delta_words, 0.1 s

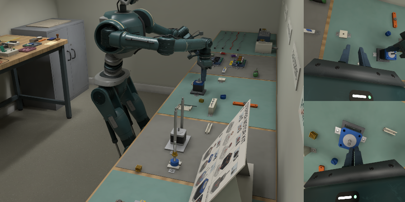R 296 633 1791, 0 100 0, -22 0 98, 5. L 318 565 1972, 61 74 -28, -42 0 -91, 26. Base. Camera 714, 0 40 92, 100 0 0

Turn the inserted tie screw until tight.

R right 0 cw 29 close 4
